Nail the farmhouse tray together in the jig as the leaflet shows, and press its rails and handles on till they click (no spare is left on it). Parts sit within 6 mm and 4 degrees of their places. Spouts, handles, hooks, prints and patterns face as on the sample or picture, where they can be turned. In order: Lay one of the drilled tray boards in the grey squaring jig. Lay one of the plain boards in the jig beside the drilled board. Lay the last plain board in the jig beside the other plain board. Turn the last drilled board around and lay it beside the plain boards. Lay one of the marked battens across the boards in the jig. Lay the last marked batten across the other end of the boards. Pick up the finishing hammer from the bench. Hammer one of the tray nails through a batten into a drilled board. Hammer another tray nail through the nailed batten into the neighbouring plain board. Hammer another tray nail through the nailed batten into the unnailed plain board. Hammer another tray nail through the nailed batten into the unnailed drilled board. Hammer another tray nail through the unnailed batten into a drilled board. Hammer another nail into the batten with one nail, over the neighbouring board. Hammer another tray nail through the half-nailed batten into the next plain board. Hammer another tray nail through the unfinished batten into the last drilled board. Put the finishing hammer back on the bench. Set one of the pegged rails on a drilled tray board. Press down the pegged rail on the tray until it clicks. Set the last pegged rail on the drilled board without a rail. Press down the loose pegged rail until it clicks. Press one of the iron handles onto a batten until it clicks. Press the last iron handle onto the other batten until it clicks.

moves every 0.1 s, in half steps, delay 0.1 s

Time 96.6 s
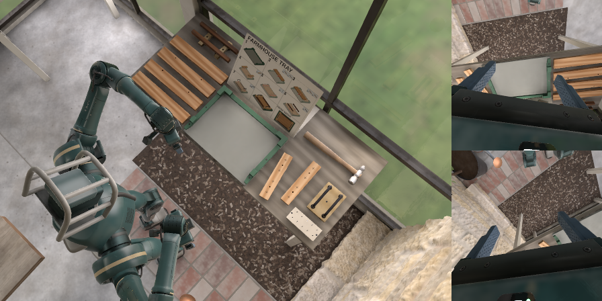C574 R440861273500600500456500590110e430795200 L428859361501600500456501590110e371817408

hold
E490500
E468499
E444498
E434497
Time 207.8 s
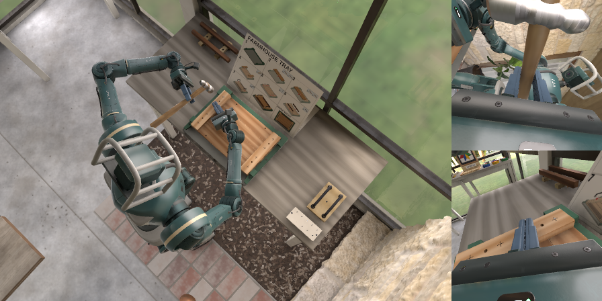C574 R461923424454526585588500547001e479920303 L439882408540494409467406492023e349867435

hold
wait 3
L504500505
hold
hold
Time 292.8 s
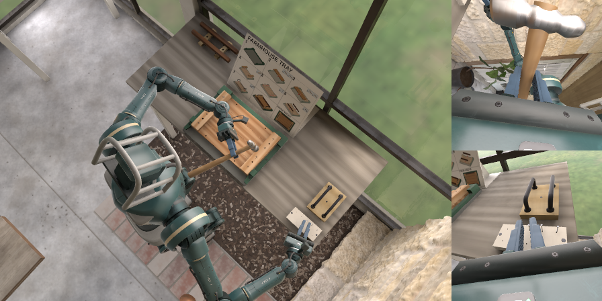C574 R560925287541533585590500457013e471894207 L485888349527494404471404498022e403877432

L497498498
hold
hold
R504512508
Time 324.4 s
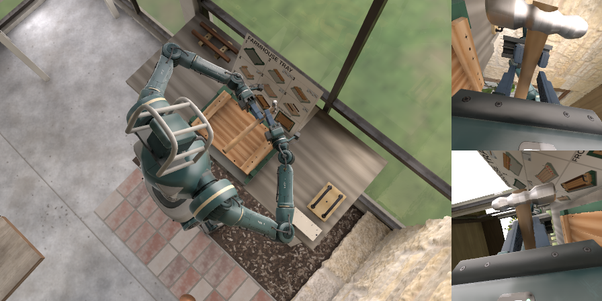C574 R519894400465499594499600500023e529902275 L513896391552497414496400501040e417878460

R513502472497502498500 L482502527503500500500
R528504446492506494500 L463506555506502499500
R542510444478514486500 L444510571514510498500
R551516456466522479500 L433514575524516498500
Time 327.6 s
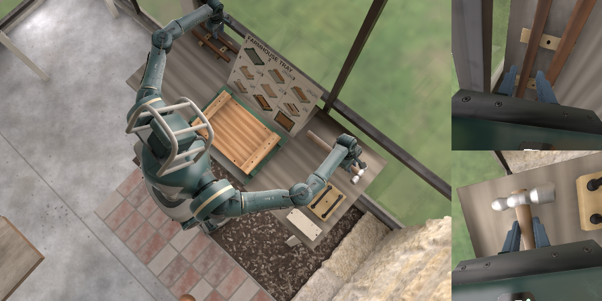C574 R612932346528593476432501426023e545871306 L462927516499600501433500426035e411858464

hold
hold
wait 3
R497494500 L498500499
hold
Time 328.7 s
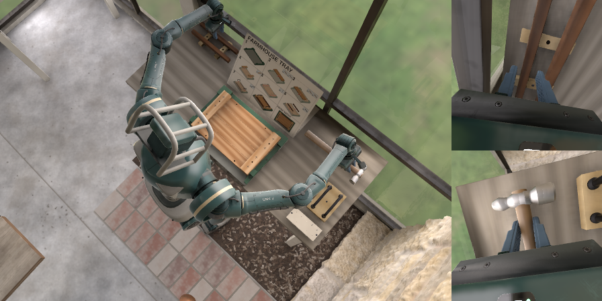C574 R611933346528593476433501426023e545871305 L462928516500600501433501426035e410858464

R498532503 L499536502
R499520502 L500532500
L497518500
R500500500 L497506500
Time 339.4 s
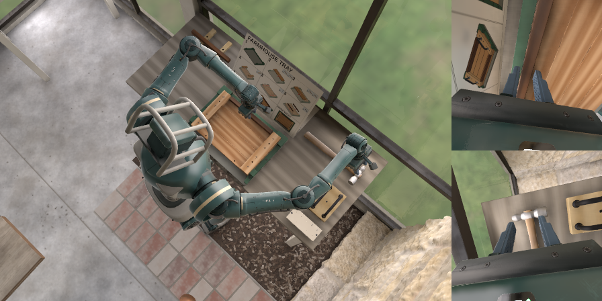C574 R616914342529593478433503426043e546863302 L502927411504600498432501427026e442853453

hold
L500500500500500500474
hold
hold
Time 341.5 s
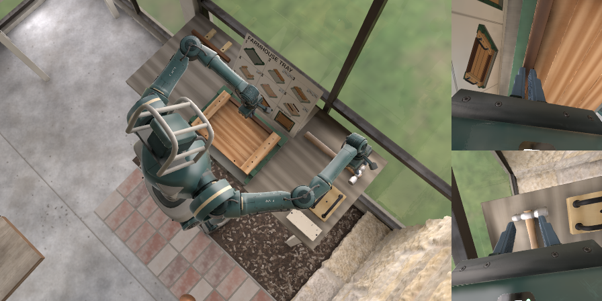C574 R616914342529593478433503426043e546863302 L502927411504600498432501427012e442852452

hold
hold
L500502500
L500514500
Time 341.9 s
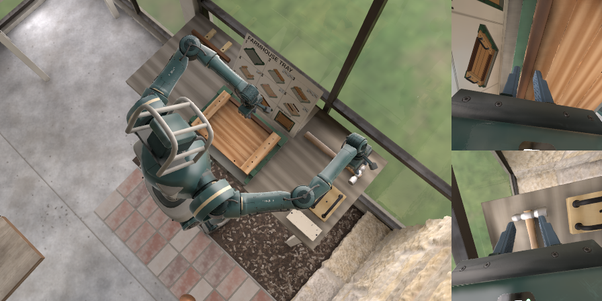C574 R616914342529593478433503426043e546863302 L502927411504600498432501427026e441851452

L500528500
L500522500
hold
hold
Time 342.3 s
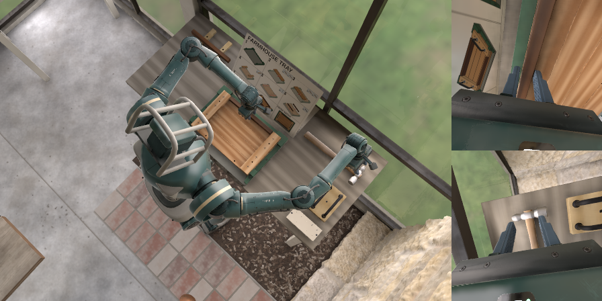C574 R616914342529593478433503426043e546863302 L502931411504600498432501427026e442854452

L501500498500500500474
hold
L500500500
hold
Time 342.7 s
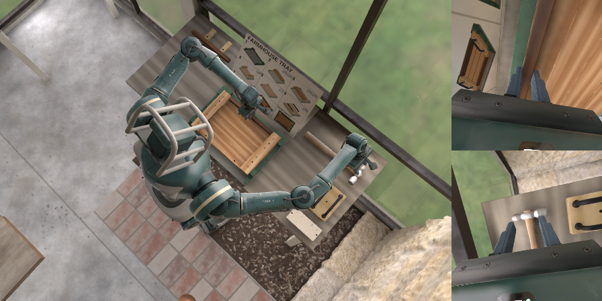C574 R616914342529593478433503426043e546863302 L502931410504600498432501427018e442854452

hold
hold
L502494501
L502490501
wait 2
L503492500
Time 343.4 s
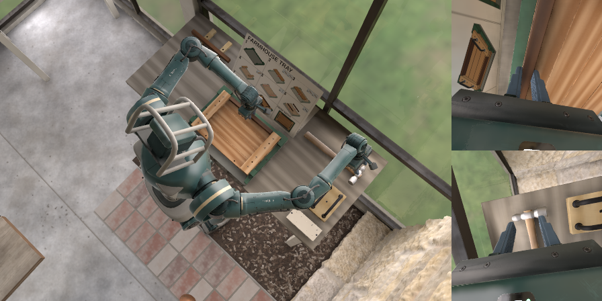C574 R616914342529593478433503426043e546863302 L502930410504600498432502427018e442853452

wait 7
L502500501
L502504501499500502518
L502504501
hold
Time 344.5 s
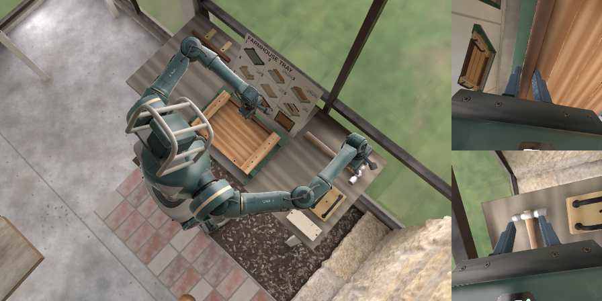C574 R616914342529593478433503426043e546863302 L502931411504600498432501427022e442854452

hold
hold
hold
L496468502
L488440513
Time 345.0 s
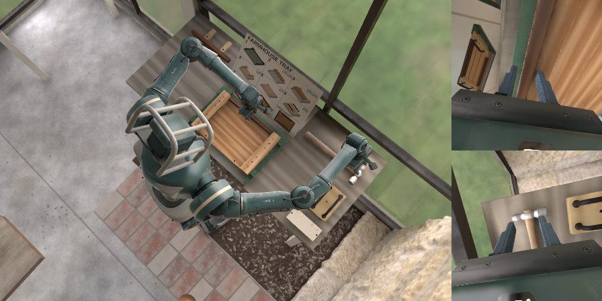C574 R616914342529593478433503426043e546863302 L502930411503600498432501427036e442854452

L464448541
L444474568
L431490581
L429496584e402494534
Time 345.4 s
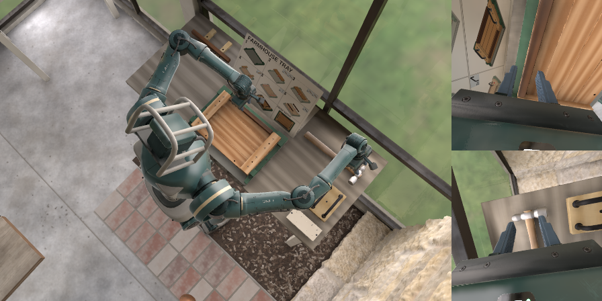C574 R616914342529593478433503426043e546863302 L493921421504600498432501427036e432849458

L429498584e404494525
L430498583502498501500
L430498583
L429498584
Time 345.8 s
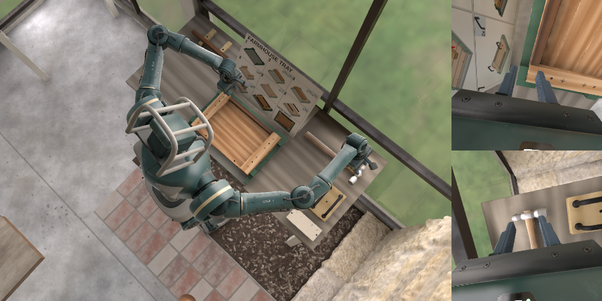C574 R616914342529593478433503426043e546863302 L477920439504600498432501426036e410849464

L429500584
L430500585
L436498587
L443498592e438504489
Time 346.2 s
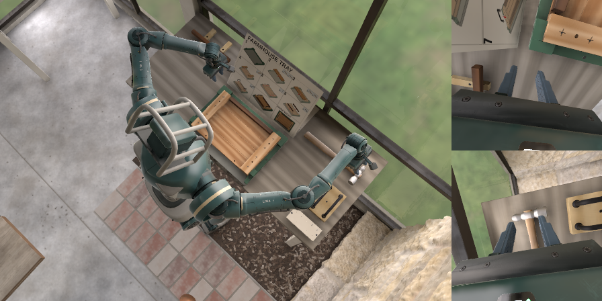C574 R616914342529593478433503426043e546863302 L463920456503600499432501426036e389852464

L455500596502500501500
L467500603503502502500
L484500608
L495500609503500502500
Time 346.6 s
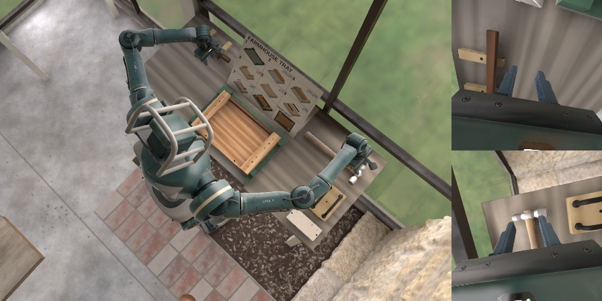C574 R616914342529593478433503426043e546863302 L452920480502600500432501427036e380853462

L504502608503500502500
L507510603503500502500
L507530573503500502500
L505546536
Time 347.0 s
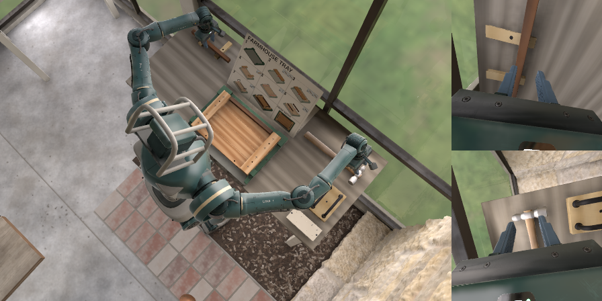C574 R616914342529593478433503426043e546863302 L452921500500600500432501427036e388853464

L503534512e516506502
L502512504e507494500
Le504494501
hold
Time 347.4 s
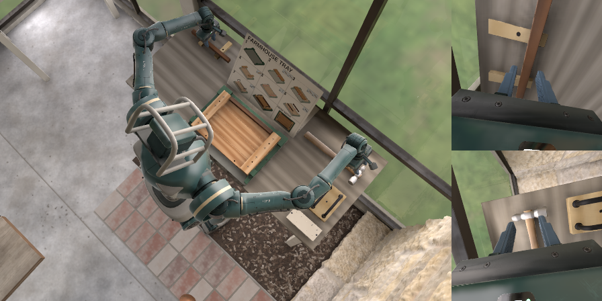C574 R616914342529593478433503426043e546863302 L452928505500600501432501427036e393855464

hold
hold
L501514498
L502530497498502499500
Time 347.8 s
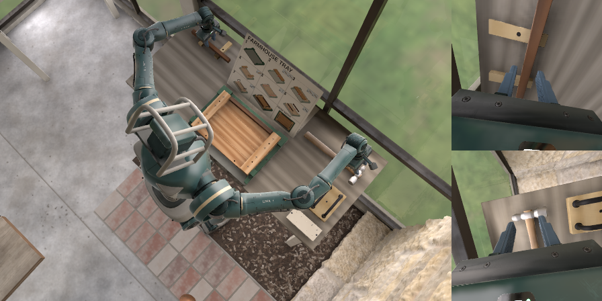C574 R616914342529593478433503426043e546864302 L452928505500600502432501427036e393854464

L502536497
L501530498
L500518500
hold
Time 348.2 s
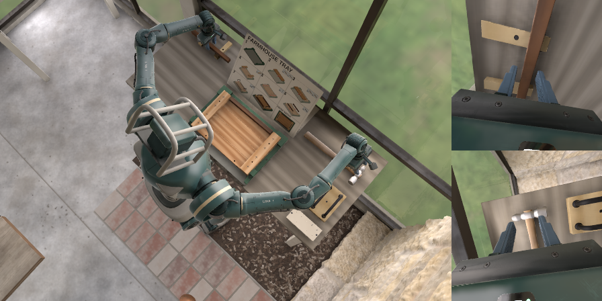C574 R616914342529593478433503426043e546864302 L453935505500600501431501427036e394857465

hold
L500498500500500500464
hold
hold
hold
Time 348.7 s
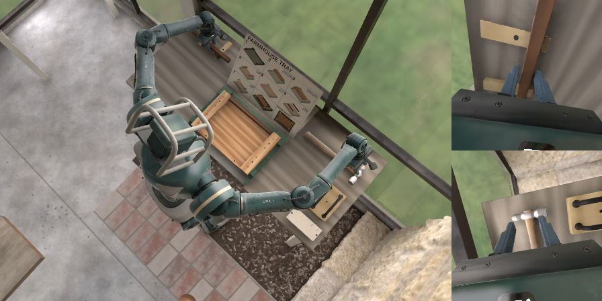C574 R616914342529593478433503426043e546864302 L453935505500600501431501427025e394857465

hold
hold
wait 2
L500488500
L500474500
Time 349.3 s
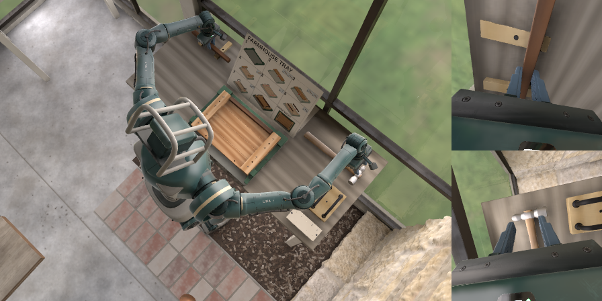C574 R616914342529593478433503426043e546864302 L453935505500600501431501427018e394857465

L500456500
L498444496
L492442477
L487452458
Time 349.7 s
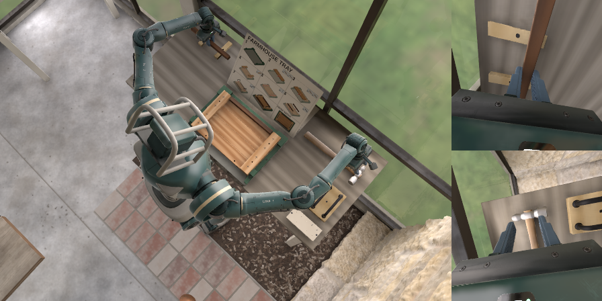C574 R616914342529593478433503426043e546864302 L452926505500600501431501427018e392854464

L486472452
L488490456
L492500474
hold
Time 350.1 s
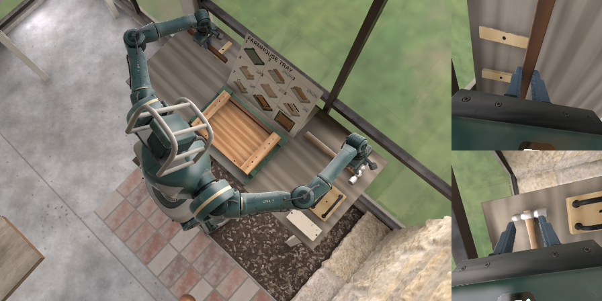C574 R616914342529593478433503426043e546864302 L450919495500600501431501427018e384853463

hold
hold
B495500504
B483500514
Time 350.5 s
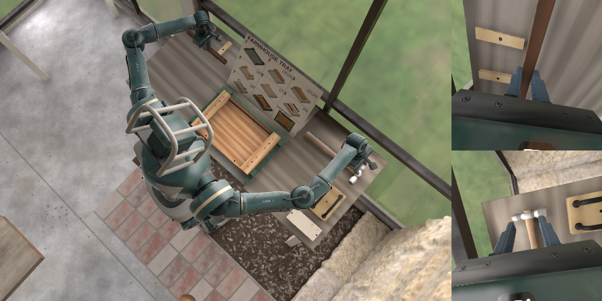C574 R616914342529593478433503426043e546864302 L450920494500600501431501427018e383853463

L498498499 B468499527
B456499537
B450499542
B453499540
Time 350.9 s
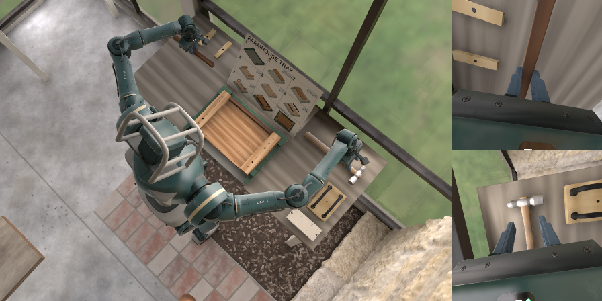C574 R606914348530593480438503421043e539864303 L429920488500600501437501423018e364853452

B463499532
B479499519
hold
hold
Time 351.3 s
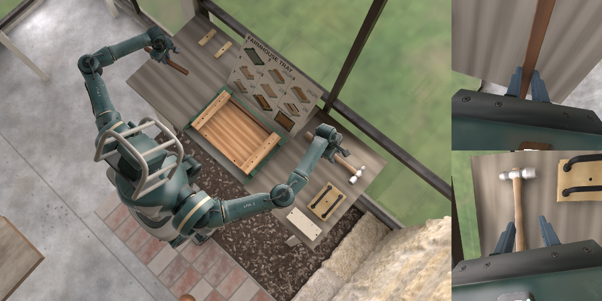C574 R591914355532593483446503416043e528864304 L401919477501600501444501417018e340853435

hold
hold
hold
hold
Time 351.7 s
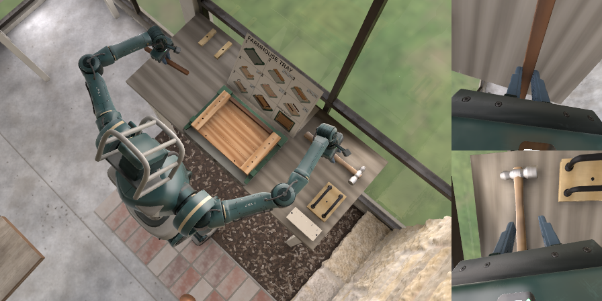C574 R591914355532593483446503416043e529864304 L401920478500600501445501417018e341853435

hold
R495500486498484504487 L516500474
R490502469498468510500 L531500446500502500500
R486502453498458513500 L543498426500504500500
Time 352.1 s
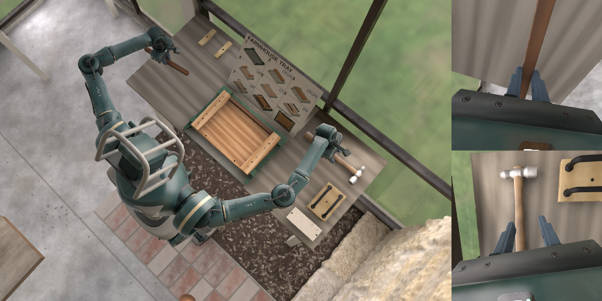C574 R591914355532593484448503415043e529864302 L402920477500600501445501417018e341853435

R483502450498452516500 L551498417500504500500
R480502450497448517500 L552500413500504500500
R480504450497448517500 L552500412499504499500e524490508
R482502448497448517500 L554500414499504499500e535490511
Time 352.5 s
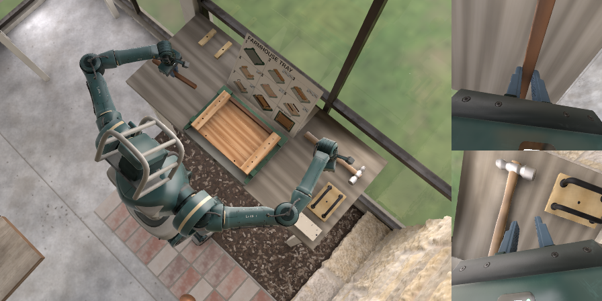C574 R587914344526596493484498401030e531864285 L413919458500600502442501418018e343852436

R482502448497450517500 L554498414499504499500e541488511
R480502447498450516500 L552500413500504500500
R480504447497448517500 L552500413500504500500
R480502447497448517500 L552500413497504500500
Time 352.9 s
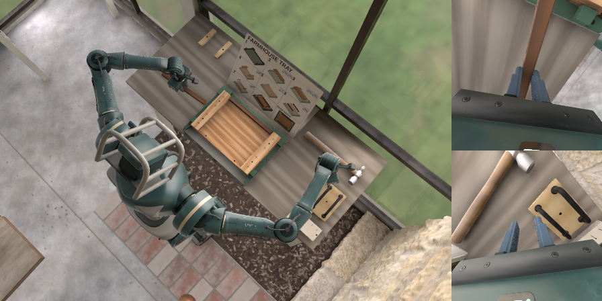C574 R583915334518598499519496402030e530864271 L424919441501600501440502420018e352850438

R480502447497448517500 L552500413497504500500
R480504447497448517500 L552500413500504500500
R480510450498452516500 L552500413500504500500e581486501
R487530466498466510500 L552500415499504499500e584486496
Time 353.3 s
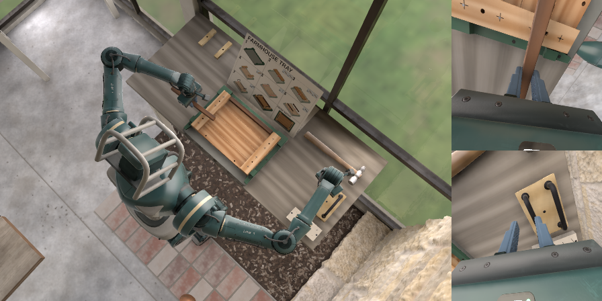C574 R579915322506600502556498417030e528863262 L436919422501600500438501422018e367848440

R494544481498484504500 L552500415499504499500
R499532493500494503500 L552500413499504499500
L552500413500504500500
L554498414500504500500
